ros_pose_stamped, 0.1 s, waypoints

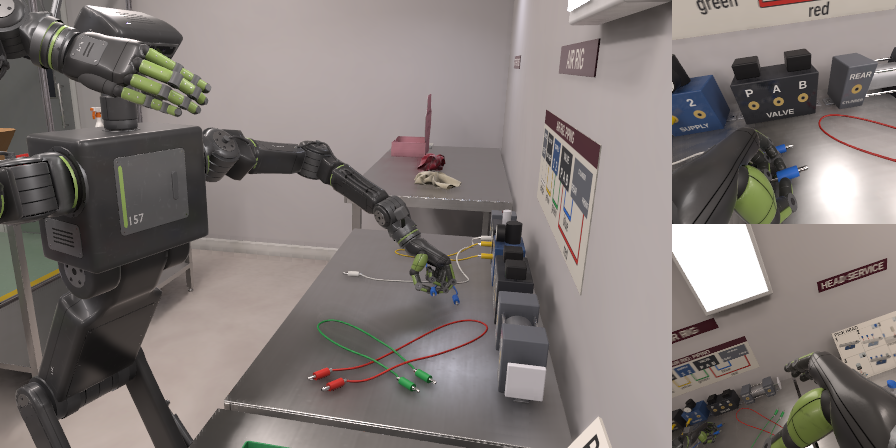R 335 -135 481, 21 80 -56, 98 -18 10, 96, tips 15 -12 123, 21 106 124, 4 106 125, -13 107 122, -28 104 102. L 510 417 14, 21 -44 -87, -88 -47 3, 0, tips 18 -35 106, 19 -57 107, 7 -44 64, -10 -40 57, -21 -40 52. Base. Camera 941 -680 520, -51 81 -28, 85 53 0
right_pose: {position: {x: 0.3351, y: -0.1347, z: 0.4808}, orientation: {x: -0.664, y: -0.582, z: -0.389, w: 0.263}}
right_gripper: {position: 0.0960}
right_thumb: {thumb_x: 0.0150, thumb_y: -0.0120, thumb_z: 0.1231}
right_index: {index_x: 0.0211, index_y: 0.1056, index_z: 0.1242}
right_middle: {middle_x: 0.0040, middle_y: 0.1063, middle_z: 0.1253}
right_ring: {ring_x: -0.0125, ring_y: 0.1067, ring_z: 0.1216}
right_little: {little_x: -0.0281, little_y: 0.1044, little_z: 0.1022}
left_pose: {position: {x: 0.5102, y: 0.4173, z: 0.0142}, orientation: {x: 0.833, y: -0.493, z: 0.207, w: 0.141}}
left_gripper: {position: 0.0005}
left_thumb: {thumb_x: 0.0182, thumb_y: -0.0347, thumb_z: 0.1057}
left_index: {index_x: 0.0188, index_y: -0.0568, index_z: 0.1071}
left_middle: {middle_x: 0.0067, middle_y: -0.0435, middle_z: 0.0637}
left_ring: {ring_x: -0.0101, ring_y: -0.0402, ring_z: 0.0573}
left_little: {little_x: -0.0214, little_y: -0.0405, little_z: 0.0521}
base: {forward: 0.0000, left: 0.0000, turn_left: 0.000}

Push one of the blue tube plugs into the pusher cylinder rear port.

right_pose: {position: {x: 0.3348, y: -0.1352, z: 0.4808}, orientation: {x: -0.664, y: -0.582, z: -0.390, w: 0.263}}
left_pose: {position: {x: 0.5246, y: 0.3818, z: 0.0510}, orientation: {x: 0.909, y: -0.331, z: 0.202, w: 0.154}}
left_gripper: {position: 0.0000}
left_thumb: {thumb_x: 0.0190, thumb_y: -0.0484, thumb_z: 0.0982}
left_index: {index_x: 0.0210, index_y: -0.0429, index_z: 0.0997}
left_middle: {middle_x: 0.0067, middle_y: -0.0445, middle_z: 0.0625}
left_ring: {ring_x: -0.0101, ring_y: -0.0425, ring_z: 0.0557}
left_little: {little_x: -0.0212, little_y: -0.0409, little_z: 0.0510}
base: {forward: 0.0002, left: -0.0005, turn_left: 0.000}
